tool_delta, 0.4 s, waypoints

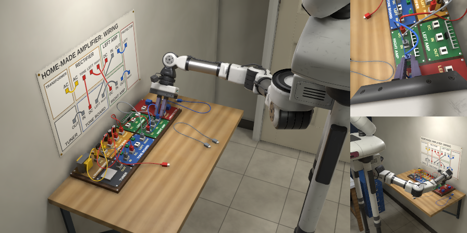R -93 904 1255, -26 80 -54, -90 0 43, 13. Base. Camera 959, -2 59 81, 100 3 0

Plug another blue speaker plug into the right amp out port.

R491501513500499500487
